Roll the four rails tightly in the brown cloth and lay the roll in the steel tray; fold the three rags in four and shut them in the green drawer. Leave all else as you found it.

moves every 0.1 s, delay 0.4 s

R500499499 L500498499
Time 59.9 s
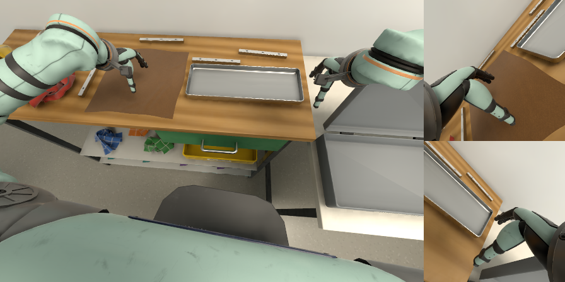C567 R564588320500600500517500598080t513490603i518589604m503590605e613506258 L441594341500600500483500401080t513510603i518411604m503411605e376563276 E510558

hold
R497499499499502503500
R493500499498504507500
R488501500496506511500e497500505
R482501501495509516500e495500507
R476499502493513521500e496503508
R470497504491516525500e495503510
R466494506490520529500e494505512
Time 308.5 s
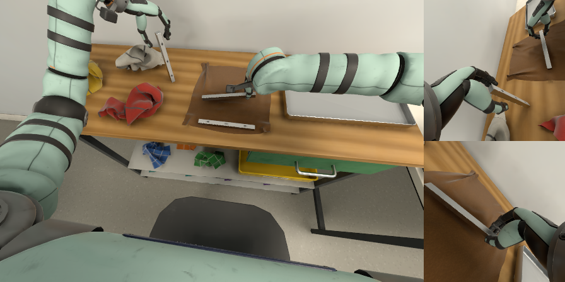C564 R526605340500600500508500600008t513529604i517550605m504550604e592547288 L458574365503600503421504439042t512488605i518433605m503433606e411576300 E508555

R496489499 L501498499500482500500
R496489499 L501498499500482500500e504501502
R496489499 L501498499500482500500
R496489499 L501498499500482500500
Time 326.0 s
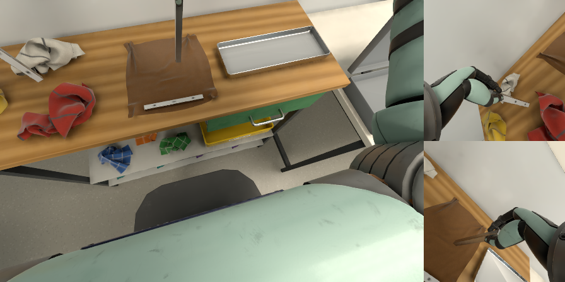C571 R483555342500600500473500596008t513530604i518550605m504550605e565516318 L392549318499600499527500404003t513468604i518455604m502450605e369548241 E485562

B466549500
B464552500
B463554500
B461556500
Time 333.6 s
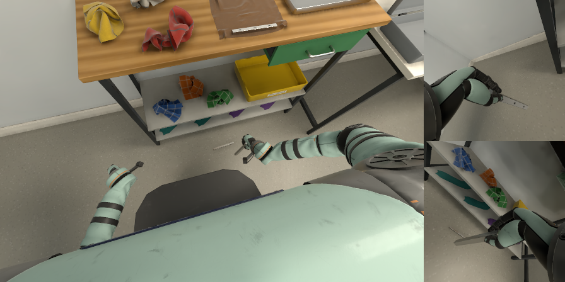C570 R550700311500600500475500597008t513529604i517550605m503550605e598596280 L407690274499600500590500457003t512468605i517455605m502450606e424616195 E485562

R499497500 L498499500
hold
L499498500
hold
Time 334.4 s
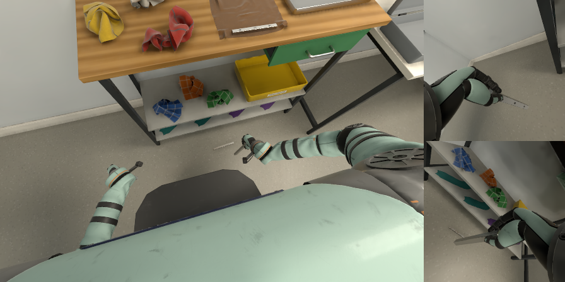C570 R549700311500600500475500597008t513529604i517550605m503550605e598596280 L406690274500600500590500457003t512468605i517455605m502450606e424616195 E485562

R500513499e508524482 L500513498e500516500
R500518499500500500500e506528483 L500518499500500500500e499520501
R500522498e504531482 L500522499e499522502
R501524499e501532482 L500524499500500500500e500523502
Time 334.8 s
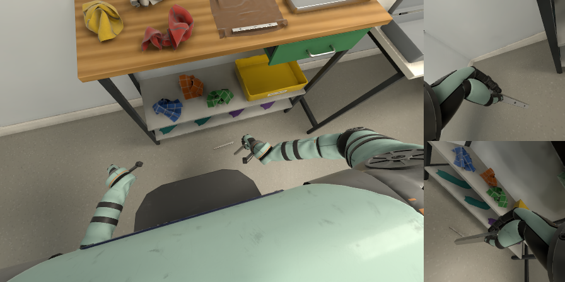C571 R550700309500600499475501597008t513529604i517550605m503550605e600598275 L407690273500600500590500457003t512468605i517455605m502450606e425616194 E485562

R501521499e502528487 L500521499e500522501
R500520499500500500500e502527490 L501520499500500500500e499522501
R500519499e502527490 L500519499e499522501
R500518499e503525492 L500518499e499522500
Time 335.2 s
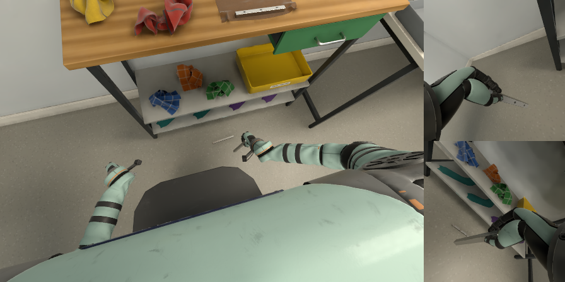C573 R551700304500600499475501597008t513529604i517550605m503550605e602598264 L408690267500600499590500456003t512468605i517455605m502450606e425613189 E485562

R500518499t500512496i500492497e502525493 L500518499500500500500e499522500
R500519499e501525492 L500519499e499522500
R500517499e501525493 L500518499t499490496m502509495e499522500
R499517499e501525492 L500517499e499522500
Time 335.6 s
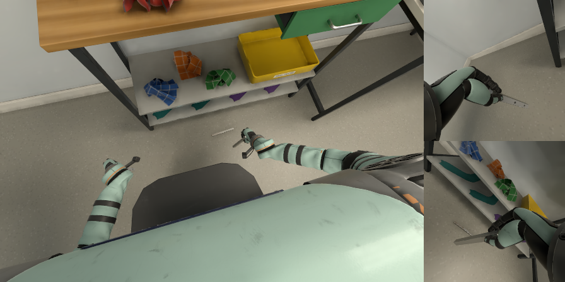C576 R553697296500600498475502597008t513529604i517550605m503550605e605599251 L410687260500600499590499456003t512468605i517455605m502450606e427611182 E485562

R500519499e500526492 L500518499e499522500
R500519499e500525492 L500519500e499522501
R500517500e500525492 L500518500e499522501
R500518500e499525491 L500518500e499522500
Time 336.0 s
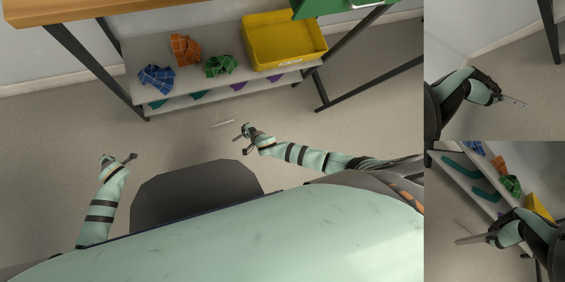C579 R555694290500600498476502597008t513529604i517550605m503550605e607596242 L412684255500600498590499456003t512468604i517455605m503450606e427607177 E485562

R499518500e498526491 L500518500e499522500
R500517500e498525491 L500517500e499522500
R500516501e497525490 L500517500e499522500
R499516501e496525488 L500516501e498522500
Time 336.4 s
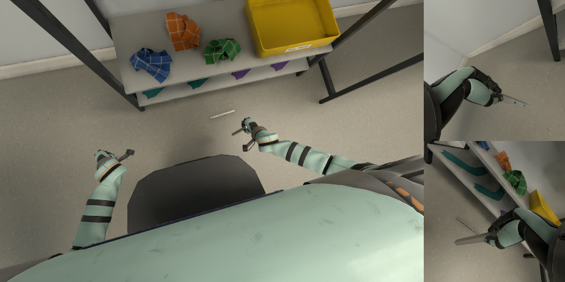C582 R557689282500600498477502597008t513529604i517550605m503550605e609594230 L413679248500600498589499455003t512468604i517455605m504450605e428603170 E485562

R499513501e496524487 L500513501501500500500e498521499
R500508501502500500500e496519487 L499508501e499517499
R500503502e494512487 L499503501e499510500
R500498502e493506491 L500499501501500501500
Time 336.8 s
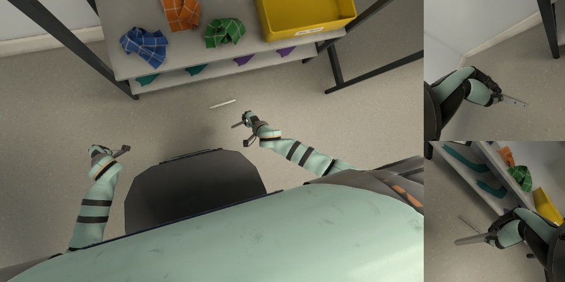C583 R559683274500600498477502597008t512529604i517550605m503550605e610590217 L415673241500600498589499454003t512468604i517455605m504450605e429598162 E485562

R500498499e495502496
Re498501500 Lt500490496
hold
L500499499
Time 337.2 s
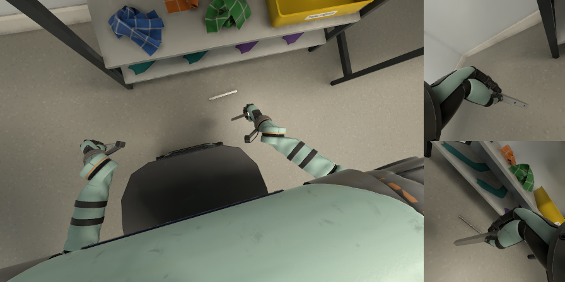C598 R560675269500600500478500598008t512529604i517550605m503550605e609587205 L416665237500600500589500454003t512468604i517455605m504450605e429594156 E485562

R498501503501500500500
R495506512501499498500
R493510519501497497500
R493511521502497497500
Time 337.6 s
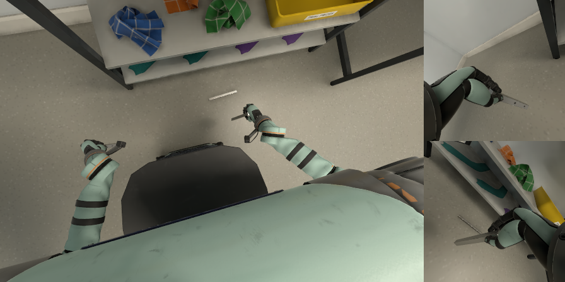C598 R560676270500600500478500598008t512529604i517550605m503550605e608588204 L416666238499600500589501454003t512468604i517455605m504450605e429594157 E485562

R492510520502498496500
R492510520501497496500
R492510520501497496500
R492511521502497497500
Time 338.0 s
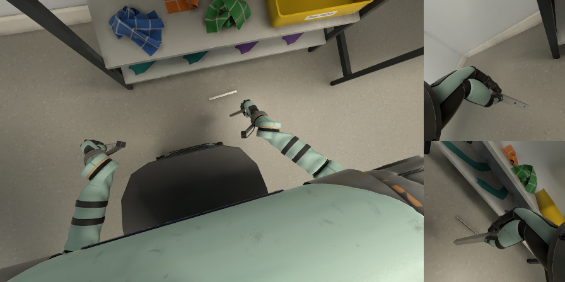C598 R558679276503600502475499597008t512529604i517550605m503550605e605591209 L416666237499600500589500454003t512468604i517455604m504450605e429594157 E485562

R492510521502497497500e488510523
R493510520502498496500e487509523
R493510520502497496500e485509522
R492510520501497497500
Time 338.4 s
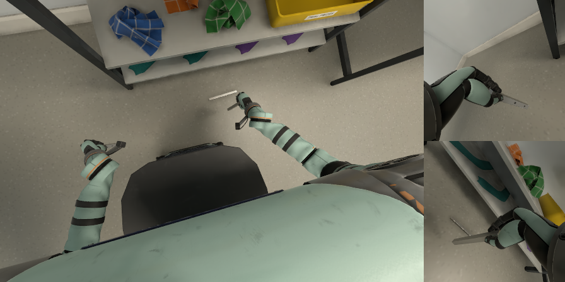C598 R555685285509600504471499596008t512529604i517550605m503550605e600597217 L416666237499600500589500454003t512468604i517455604m504450605e429594157 E485562

R493510517501498497500
R496511510t502512496
R498512505 Lt501490497
R499512504
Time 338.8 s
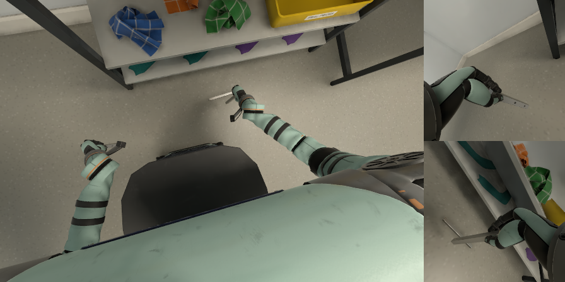C598 R552691295514599507467498594008t512529604i517550605m503550605e594601226 L416666237499600500589500454003t512468604i517455604m504450605e429594157 E485562

R498513503
R498512504
R499512503
R499512504
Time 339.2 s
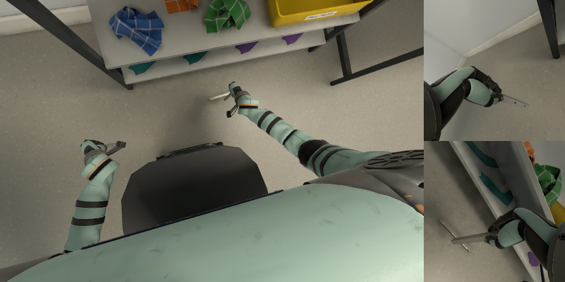C598 R550697299516598508466498594008t513529604i517550605m503550605e588604232 L416666237499600500589500454003t513468604i517455604m504450605e429594157 E485562

R499509503
R499503501
hold
hold
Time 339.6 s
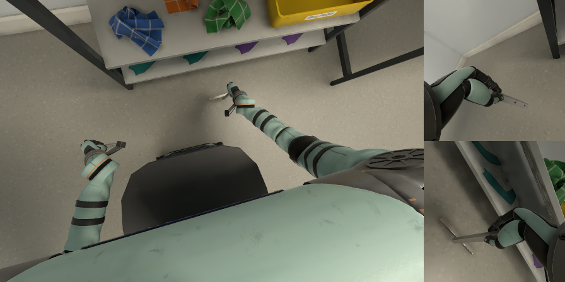C598 R550704301516598508466498594008t513529604i517550605m503550605e581606234 L416666237499600500589500454003t513468604i517455605m504450605e429594157 E485562

R499499500500500499500
R499501500501500498500
R499501500501500497500
R499501501501500497500
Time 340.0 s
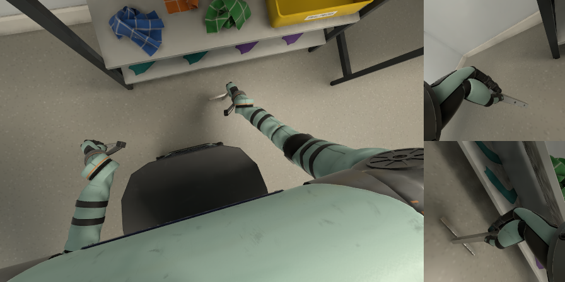C598 R549706302516598508466498594008t513529604i517550605m503550605e577607236 L416666237499600500589500454003t513468604i517455605m504450605e429594157 E485562

R499501501502500498500
R498501500502500498500
R499501500
R500501500
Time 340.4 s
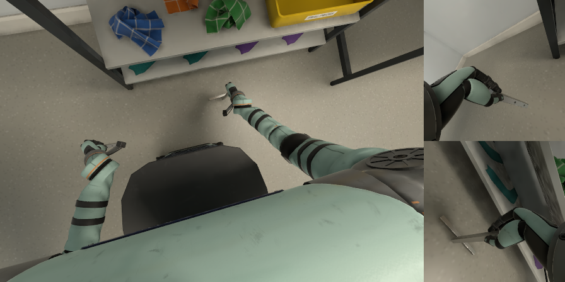C598 R549707302520598509466498594008t513529604i517550605m503550605e574608236 L416666237499600500589500454003t513468604i517455605m504450605e429594157 E485562

R501501500
R500501500
hold
R500499500
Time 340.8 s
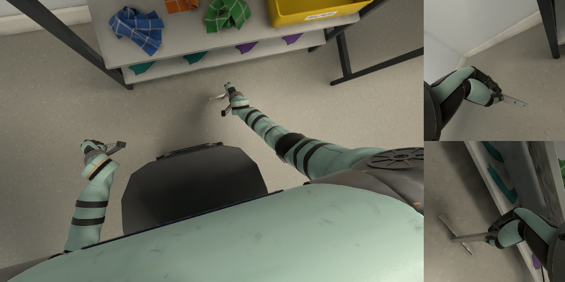C598 R549708302522597511466497594008t513529604i517550605m503550605e572608237 L416666237499600500589500454003t513468604i517455605m504450605e429594157 E485562

R500500500
R500500499
hold
hold
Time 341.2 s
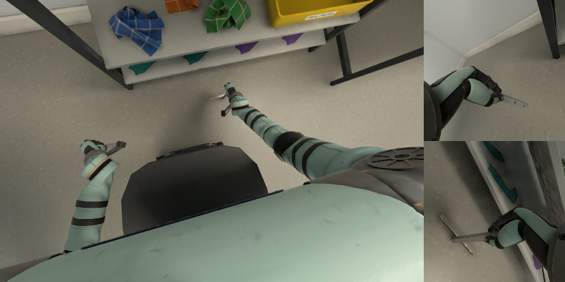C598 R549709303522597511466497594008t513529604i517550605m503550605e570608238 L416666237499600500589500454003t513468604i517455605m504450605e429594157 E485562

hold
hold
R500500499
R500501500
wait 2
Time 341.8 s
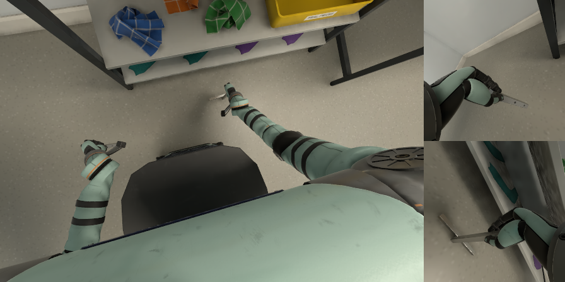C598 R549710303522597511466497594008t513529604i517550605m503550605e570608238 L416666237500600500589500454003t513468604i517455605m504450605e429595157 E485562

R500500498
hold
R499499499
R499499499
hold
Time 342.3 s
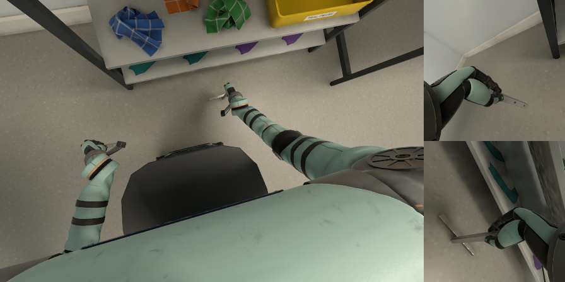C598 R549710303522597511466497594007t513529604i517549605m503550605e569609239 L416666238500600500589500454003t513468604i517455605m504450605e429595157 E485562

R500499499
hold
Lt499490497i500501499
Rt501509497i500495498
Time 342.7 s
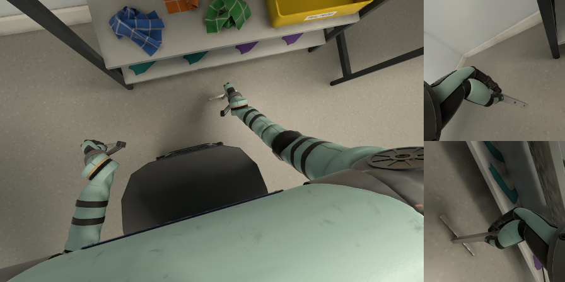C598 R548710303522597511466497594008t513529604i517549605m503550605e569609238 L416666237500600500589500454003t513468604i517455605m504450605e429595157 E485562

Rt500503499i500498499m500499499
Rt500499500i500501500m500501500
Rt500499500i500501500m500502500
R500499499m500501500
Rt500499500i500501500m500501500
Rt500498500i500502500m500502500
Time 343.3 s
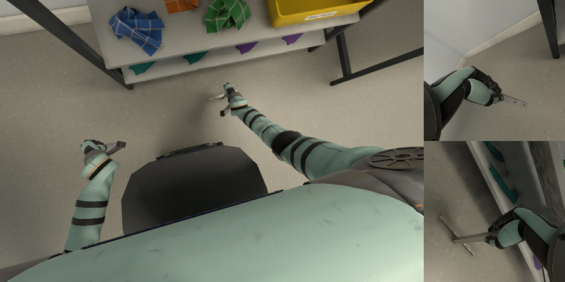C598 R548710303522597511466497594009t513529604i517550605m503550605e569609238 L416666237500600500589500454003t513468605i518455604m504450605e429594157 E485562

hold
Rt500497500i500502500m500503500
Ri500502500
Rt500497500i500503500m500503500
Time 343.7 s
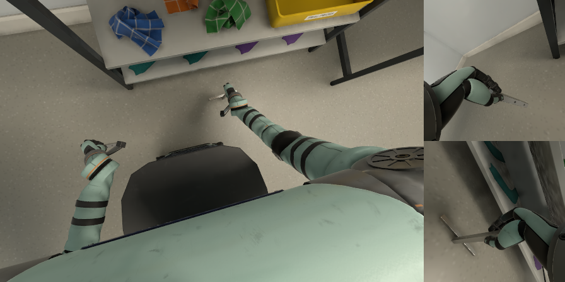C598 R548710302522597511466497594011t512527604i517551605m503552605e569608238 L416666237500600500589500454003t513468605i518455604m504450605e429594157 E485562

hold
Rt501497500i500503500m500503500
hold
Rt500497500i500503500m500503500
